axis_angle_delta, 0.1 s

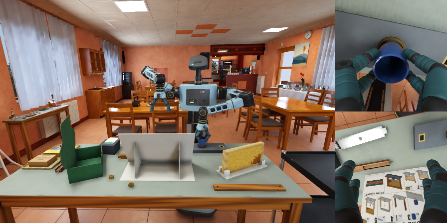R 396 -263 322, 0 0 -100, 0 100 0, 112, tips 19 -66 131, 19 66 131, -19 66 131, -19 -66 131. L 341 41 82, -1 0 -100, 33 -94 0, 35, tips 19 26 130, 19 -26 130, -19 -26 130, -19 25 130. Base. Camera 1514 11 590, -95 -19 -24, -19 98 -2

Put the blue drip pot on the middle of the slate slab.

right position: 0.0 0.0 0.0; rotation: -0.53 -0.84 -0.06 0.1
left position: -0.1 0.1 -0.3; gripper: 2.1; thumb: -0.1 -1.4 -0.4; index: 0.0 2.1 -0.7; middle: 0.0 2.1 -0.7; ring: 0.0 -2.1 -0.7
